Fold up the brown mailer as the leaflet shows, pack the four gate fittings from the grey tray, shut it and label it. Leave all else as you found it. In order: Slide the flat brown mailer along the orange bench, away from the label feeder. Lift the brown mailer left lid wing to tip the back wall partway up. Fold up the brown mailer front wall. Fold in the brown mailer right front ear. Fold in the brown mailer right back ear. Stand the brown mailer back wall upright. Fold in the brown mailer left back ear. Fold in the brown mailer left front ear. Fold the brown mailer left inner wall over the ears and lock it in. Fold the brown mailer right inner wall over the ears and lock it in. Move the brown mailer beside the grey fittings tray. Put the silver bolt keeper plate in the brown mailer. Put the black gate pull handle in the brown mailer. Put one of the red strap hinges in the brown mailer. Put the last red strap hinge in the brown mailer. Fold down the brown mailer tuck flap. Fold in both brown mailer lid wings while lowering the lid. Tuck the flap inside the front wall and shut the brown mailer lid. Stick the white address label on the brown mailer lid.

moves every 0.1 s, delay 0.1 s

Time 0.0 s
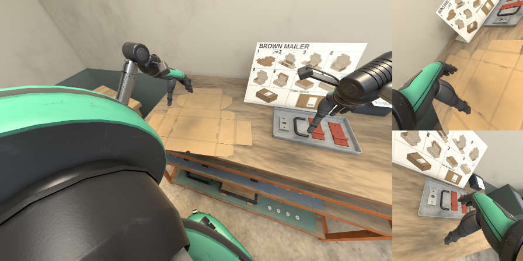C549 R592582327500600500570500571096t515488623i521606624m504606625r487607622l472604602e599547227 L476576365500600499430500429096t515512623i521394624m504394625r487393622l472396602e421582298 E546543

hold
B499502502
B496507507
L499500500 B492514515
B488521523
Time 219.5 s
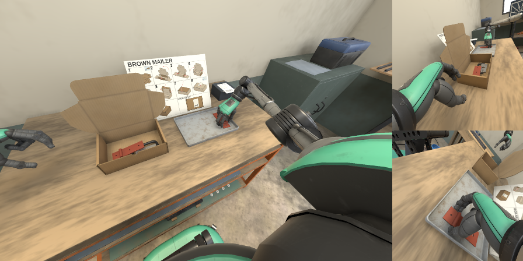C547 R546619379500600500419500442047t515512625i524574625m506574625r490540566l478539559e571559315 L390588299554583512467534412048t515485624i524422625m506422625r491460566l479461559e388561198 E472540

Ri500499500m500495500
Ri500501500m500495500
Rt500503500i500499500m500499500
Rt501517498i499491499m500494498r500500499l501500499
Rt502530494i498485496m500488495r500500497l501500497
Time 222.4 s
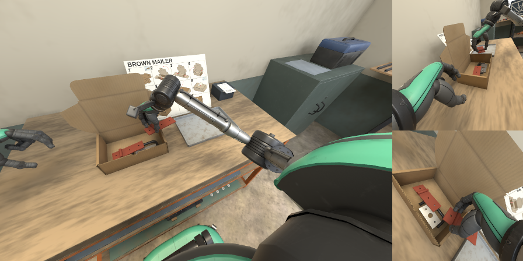C547 R458592337500600499423500564037t514516624i523567626m505569626r490543556l478542551e554578306 L390588299554583512467534412048t515485624i524422625m506422625r491460566l479461559e388561198 E472540

R463522486500515500500
R485535494500507500500
R499543500
R502539501
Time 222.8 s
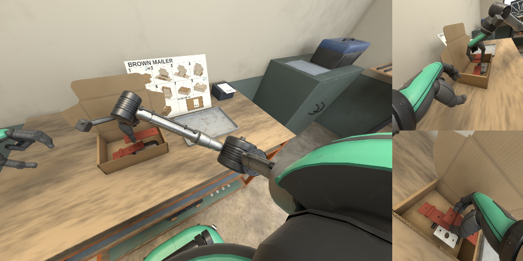C547 R442600331500600500440500580037t514516624i523567626m505569626r490543556l478542551e537581302 L390589299554583512468534412048t515485624i524422625m506422625r491460566l479461559e388561198 E472540

R501524500
R501509500
R500500500
hold
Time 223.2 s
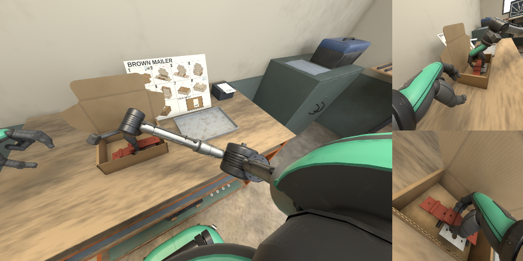C547 R442611331500600500440500580037t514516624i523567626m505569626r490543556l478542551e539584299 L390588299554583512467534412048t515485624i524422625m506422625r491460566l479461559e388561198 E472540

hold
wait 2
R501498500
hold
hold
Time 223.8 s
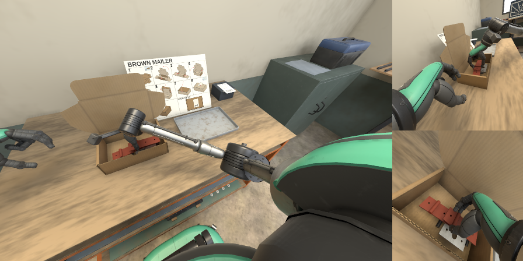C547 R442611331500600500440500580037t514516624i523567626m505569626r490543556l478542551e539584299 L390588299554583512468534412048t515485624i524422625m506422625r491460566l479461559e388561198 E472540

Rt505536490m500478490
hold
hold
R500500500
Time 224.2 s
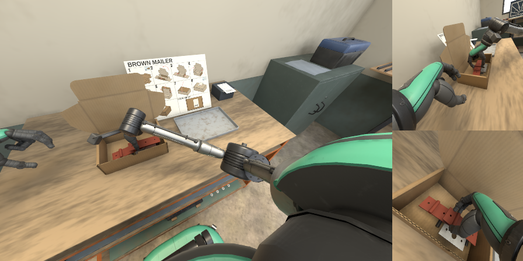C547 R442611331500600500440500580038t515515625i523567626m506569626r490543556l478542551e539584299 L390588299554583512467534412048t515485624i524422625m506422625r491460566l479461559e388561198 E472540

R500503499
R500505499
R501505499
R501504500
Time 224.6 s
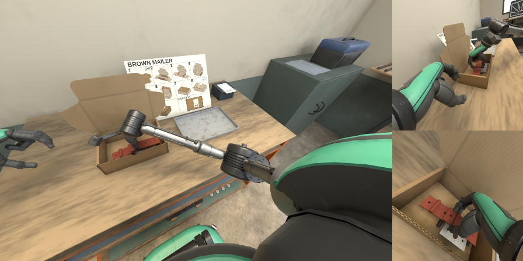C547 R442613331500600500440500580038t515515625i523567626m506569626r490543556l478542551e540584299 L390588299554583512467534412048t515485624i524422625m506422625r491460566l479461559e388561198 E472540

R500504500
R500505500
R500505500
R501506500
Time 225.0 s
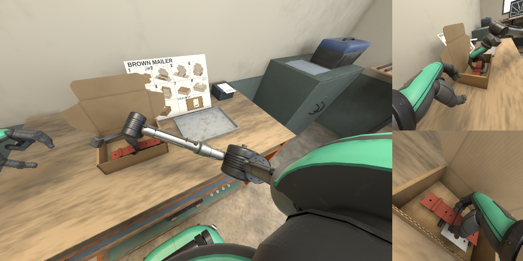C547 R442614331499600500440500580038t515515625i523567626m506569626r490543556l478542551e540585299 L390588299554583512467534412048t515485624i524422625m506422625r491460566l479461559e388561198 E472540

R500499500
hold
hold
hold
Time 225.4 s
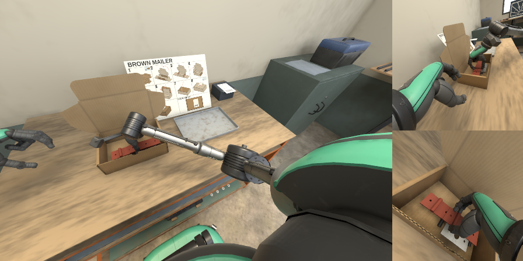C547 R442614331500600500440500580038t516515625i523567625m506569626r490543556l478542551e540585299 L390588299554583512468534412048t515485624i524422625m506422625r491460566l479461559e388561198 E472540

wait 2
R501499500t501523495i499491497m500486494
Rt500504500i500498500m500497500
R501498500t500499500i500501500m500501500
R500497500t500499500i500502500m500501500
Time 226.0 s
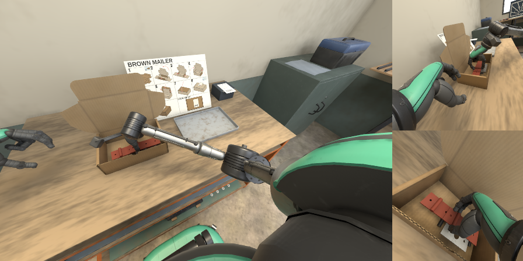C547 R442614331500600500440500580039t515515624i524567625m507570626r490543556l478542551e540585299 L390588299554583512467534412048t515485624i524422625m506422625r491460566l479461559e388561198 E472540

R500497500t500499500i500503500m500502499
R500494500t500498499i500504500m500502499
R500478499t500495499i500510500m500509499r500498502l500499502
R502461499t500493500i500514500m500512500r500499504l500499503
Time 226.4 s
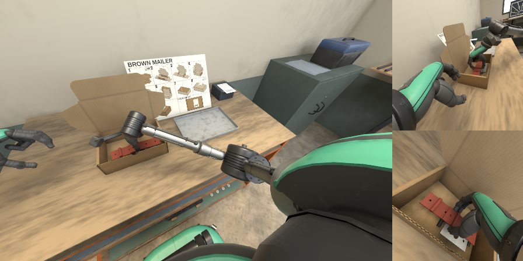C547 R442613331500600500440500580044t515512624i523569625m506572626r490543556l478542551e540584299 L390588299554583512467534412048t515485624i524422625m506422625r491460566l479461559e388561198 E472540

R507452500500499501500t500497500r500498507l501498506
R517455503499497503500t500501501m500504500l501499503
R536463509496494508500t500503500r500500504
R554471516494492512500r500500502l500500502
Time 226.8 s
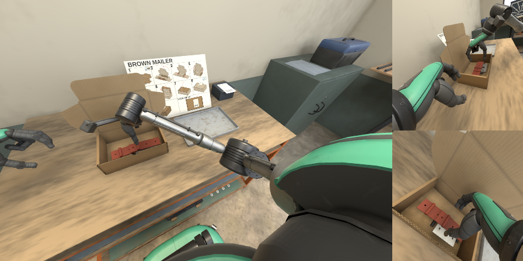C547 R445597332498600500439499579061t515508624i524583626m506584626r490541562l478540556e540581302 L390588299554583512468534412048t515485624i524422625m506422625r491460566l479461559e388561198 E472540

R565476520494490514500r500500502
R567477520494489514500r500500502
R566477520494489514500r500500502l500500502
R565476520493489514500r500499501
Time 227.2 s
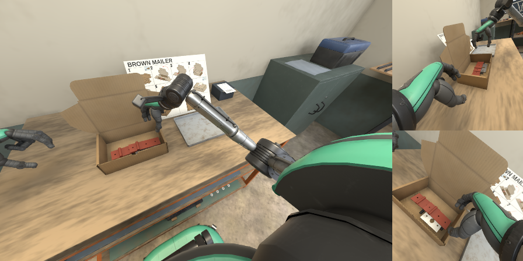C547 R467586338481598491430493571059t515510624i524583625m506583626r490541565l478540558e564582302 L390588299554583512468534412048t515485624i524422625m506422625r491460566l479461559e388562198 E472540

R565476520493490515500r500499501
R562478519494490514500l501499501
R541486513496494509500
R517494506498497504500
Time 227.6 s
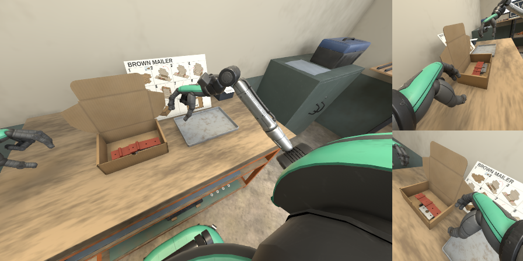C547 R492576346465591479422484561059t515510624i524583625m506583626r490540566l478540559e584578296 L390588299554583512468534412048t515485624i524422625m506422625r491460566l479461559e388561198 E472540

R502500501
hold
hold
hold
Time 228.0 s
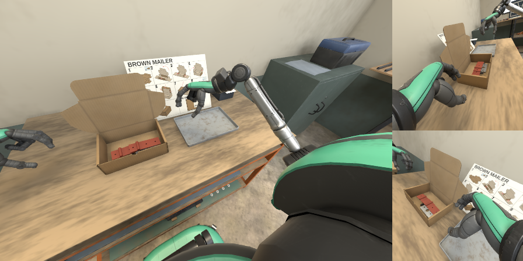C547 R496575348462589476421482559059t515510624i524583625m506583626r490540566l479539560e587578295 L390588299554583512468534412048t515485624i524422625m506422625r491460566l479461559e388561198 E472540

hold
R500501500
hold
R500501500
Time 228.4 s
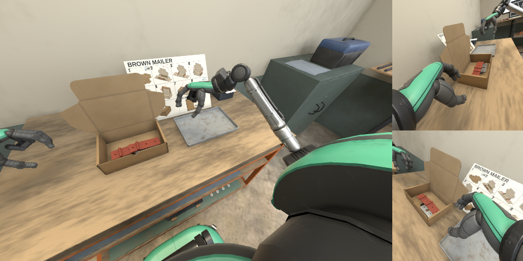C547 R496575348462589476421482559059t515510624i524583625m506583626r490540566l479539560e586578295 L390588299554583512467534412048t515485624i524422625m506422625r491460566l479461559e388561198 E472540

hold
hold
E509498
E532495
E566489
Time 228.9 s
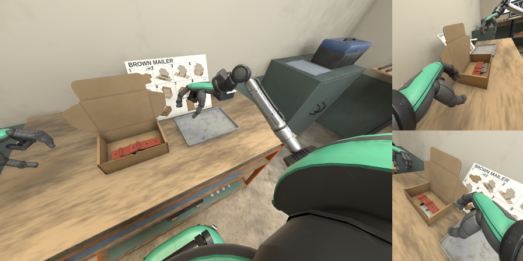C547 R497575348462589477422482560059t515510624i524583625m506583626r490540566l479539560e587578294 L391588301554583511466534412048t515485624i524422625m506422625r491460566l479461559e388562199 E473540

E597484
E613481
E609482
E584486
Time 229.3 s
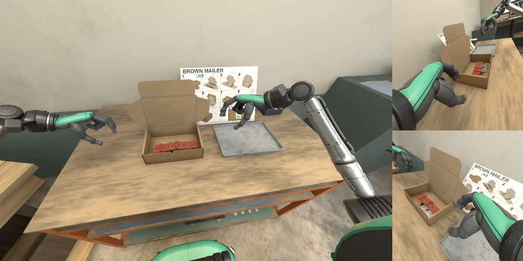C545 R541576341456589492449482584059t515510624i524583625m506583626r490540566l479539560e606579258 L425590335555583491437534430048t515485624i524422625m506422625r491460566l479461559e386563241 E494536

hold
hold
hold
hold
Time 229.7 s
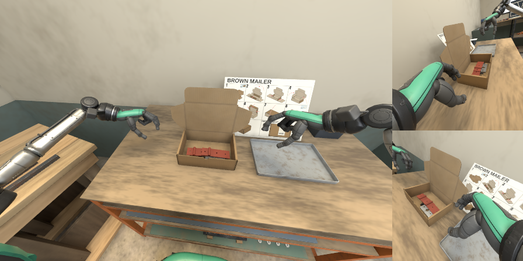C542 R566577329455589502469482593059t515510624i524583625m506583626r490540566l479539560e611580234 L451591349552583479423534446048t515485624i524422625m506422625r491460566l479461559e392564266 E507534

hold
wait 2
R473508500501505495500t500506500i500495500m500495500 L501493503499495491500t500497500i500501500m500501500
R446515501503510491500t500511500i500490500m500489500 L503486507498490482500t501492499i500504499m500503499r500500499l500500499
R428519500505512488500t500512500i500488500m500488500 L502483509498487477500t500497500i500501500m500501500r499500500l501500500
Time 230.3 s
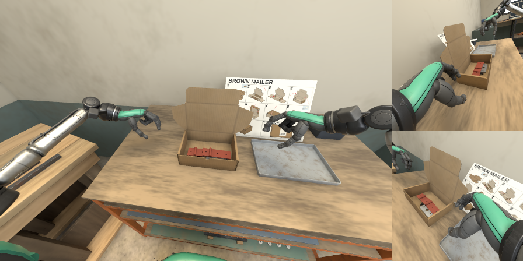C542 R564578328457590503471483594057t515511624i523583626m506582626r490540566l479539560e610581233 L452589349555581480425537444048t515485624i524422625m506422625r491460566l479461559e392564266 E507534

R428518500505512488500t500504500i500498500m500498499 L502482509498486476500t500501500l500500501
R429518501505512489500t501517497i499492498m500492497r500500498l500500498 L503482508498486476500r500500501l500500501
R430519502505512489500t500501500i500497500m500497500r500501500l500501500 L505483508498486476500
R430519502505512488500i500499500m500499500r500500501l500500501 L505483508498487476500
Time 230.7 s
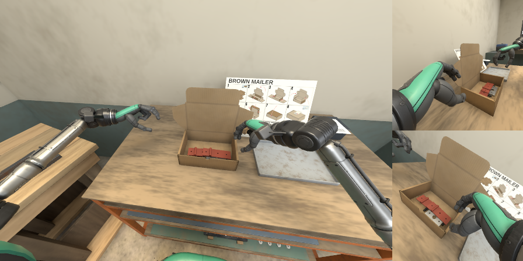C542 R536586329473595514484481597036t516522624i523573625m506573625r490540566l479539559e601587241 L454582353580559491452555432044t515482624i524423625m506423625r490460566l479461560e393570261 E507534

R430519501505512488500t500510498i500493499m500494499r500500499l500500499 L505483508497487476500e519533485
R433519501505512488500t499499500i501500500m500500501r500499500l500499500 L505483508497486476500e526537485
R439521501505511489500t500508498i500496499m500496499r500500499l500500499 L505485508498487478500e529536485
R458524501504508492500t499493501i500503501m500503501r500500501l500500501 L503489505499492486500e520522491
